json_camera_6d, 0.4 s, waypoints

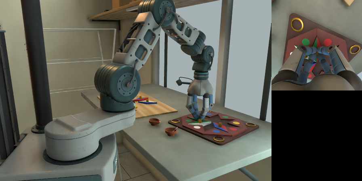R 275 105 960, 2 97 23, 97 -7 21, 9, tips 0 -13 158, 14 0 157, 0 15 158, -14 0 157. Base. Camera 368, -2 -97 -23
{"arm": {"position": [0.275, 0.105, 0.960], "rotation": [-0.222, -0.223, 0.949, 0.975, -0.066, 0.213], "gripper": 0.009, "thumb": [0.000, -0.013, 0.158], "index": [0.014, 0.000, 0.157], "middle": [0.000, 0.015, 0.158], "ring": [-0.014, 0.000, 0.157]}, "base": [0.000, 0.000, 0.000]}

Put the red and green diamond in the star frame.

{"arm": {"position": [0.275, 0.105, 0.960], "rotation": [-0.222, -0.223, 0.949, 0.975, -0.067, 0.213], "gripper": 0.010, "thumb": [0.000, -0.014, 0.158], "index": [0.016, 0.000, 0.157], "middle": [0.000, 0.017, 0.158], "ring": [-0.015, 0.000, 0.157]}, "base": [0.000, 0.000, 0.000]}
